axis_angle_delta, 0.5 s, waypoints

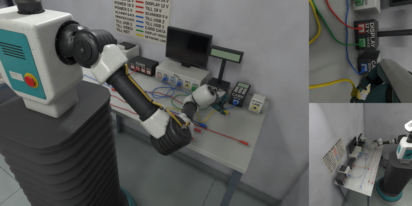R 430 -573 69, 19 -66 -73, 97 22 5, 4, tips 17 33 124, 16 58 126, 7 45 63, -10 43 56, -22 42 51. Base. Camera -455 -552 695, 75 29 -59, 38 -92 3

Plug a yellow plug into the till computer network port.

position: 5.1 8.6 0.0; rotation: 0.06 -0.11 0.99 21.8; gripper: 0.0; thumb: 0.1 1.6 -0.6; index: 0.3 -1.6 -0.6; middle: 0.0 0.0 0.0; ring: 0.0 -0.1 0.0; little: 0.1 -0.1 0.0
base: 0.0 0.0 0.0
